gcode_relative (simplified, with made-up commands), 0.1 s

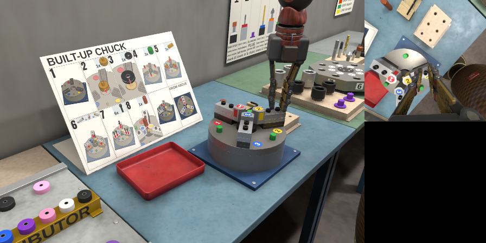R 434 142 152, 0 0 -100, -61 -79 0, 17. Camera -93 780 507, 75 -47 -47, -53 -85 1

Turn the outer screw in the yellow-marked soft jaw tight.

G91 G1 X0.5 Y1.8 Z0.2 A-0.2 B0.0 C11.1 S8.7
